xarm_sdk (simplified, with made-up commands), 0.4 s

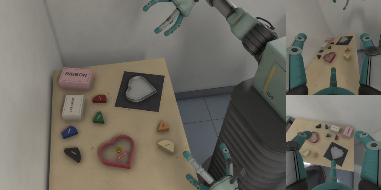R 355 -413 417, 79 -11 -60, -38 -85 -35, 123, tips 0 -70 147, 60 34 147, -60 34 147. L 443 68 286, 6 -100 -7, -99 -7 12, 142, tips 0 82 147, 71 -41 147, -71 -41 147. Base. Camera 769 411 1139, -25 -58 -77, -91 41 -1
right.set_servo_cartesian([354.7, -412.8, 417.0, -149.6, -45.9, -47.0])
right.set_gripper_position(733)
right.move_thumb(0.0, -69.6, 146.7)
right.move_index(59.9, 34.5, 146.9)
right.move_middle(-59.9, 34.5, 146.9)
left.set_servo_cartesian([443.1, 68.5, 285.6, 121.3, -82.0, -27.8])
left.set_gripper_position(850)
left.move_thumb(0.0, 82.0, 146.6)
left.move_index(71.1, -41.0, 146.5)
left.move_middle(-71.1, -41.0, 146.5)
base.move(0.0, 0.0, 0.0)

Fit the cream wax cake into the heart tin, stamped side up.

right.set_servo_cartesian([375.4, -329.2, 330.0, -162.9, -26.1, -45.1])
right.set_gripper_position(557)
right.move_thumb(0.0, -59.3, 146.3)
right.move_index(43.2, 25.4, 146.4)
right.move_middle(-43.2, 25.4, 146.4)
left.set_servo_cartesian([443.3, 68.7, 285.5, 120.9, -82.1, -27.4])
